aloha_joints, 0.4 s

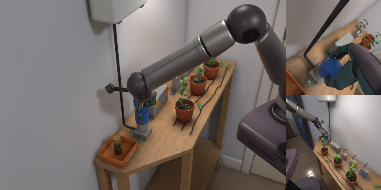R joints -74 42 -19 86 -27 63 113, 408 385 112, 0 0 -100, 76 -65 0, 47, tips 15 15 125, 25 77 126, 6 77 126, -10 43 56, -22 41 51. Torso joints 688. Camera -359 847 851, 69 -42 -59, -55 -84 -4
[-1.285, 0.737, -0.338, 1.496, -0.465, 1.091, 1.973, 0.49, 0.015, 0.015, 0.125, 0.025, 0.077, 0.126, 0.006, 0.077, 0.126, -0.010, 0.043, 0.056, -0.022, 0.041, 0.051, 0.688]

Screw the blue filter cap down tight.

[-1.257, 0.594, -0.305, 1.738, -0.698, 0.673, 1.674, 0.62, 0.015, 0.009, 0.124, 0.024, 0.085, 0.126, 0.006, 0.083, 0.126, -0.010, 0.041, 0.061, -0.021, 0.039, 0.055, 0.688]
